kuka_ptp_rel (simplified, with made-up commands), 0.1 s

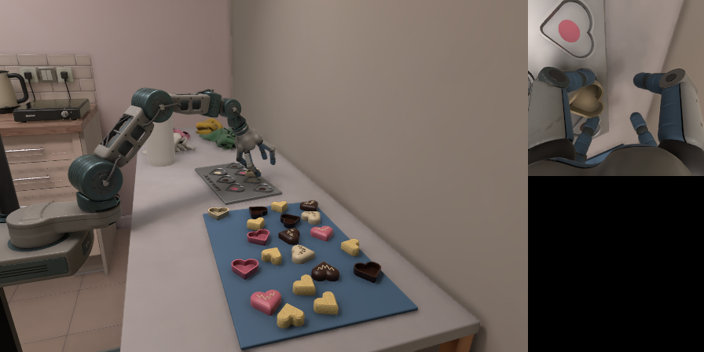R joints 2 -30 40 65 15 46 52, 784 227 78, 49 7 -87, 71 -60 36, 84, tips 0 -55 157, 48 0 157, 0 48 157, -55 0 158. Torso joints 578. Base. Camera 394 -1010 517, 29 89 -35, 95 -30 1

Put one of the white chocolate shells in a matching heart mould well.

PTP_REL {A1 0.16, A2 -0.23, A3 0.34, A4 0.57, A5 -0.15, A6 -0.88, A7 0.33}
GRIP(81.4)
SET_index({index_x 1.1, index_y 0.0, index_z 0.0})
SET_middle({middle_x 0.0, middle_y 1.3, middle_z 0.0})
SET_ring({ring_x -1.4, ring_y 0.0, ring_z -0.4})
